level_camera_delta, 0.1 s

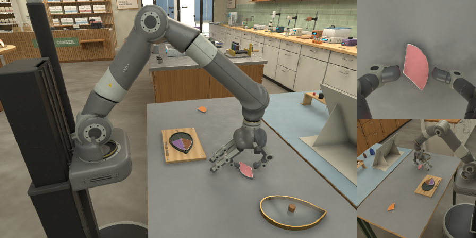R 239 546 687, 0 100 0, -100 0 6, 48, tips 0 -37 158, 30 125 156, 0 34 161, -30 124 157. Base. Camera 570, -1 44 90, 100 3 0

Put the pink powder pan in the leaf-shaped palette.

R499508500500500500501t500500500i500501500m500501500r500500500 B500500500
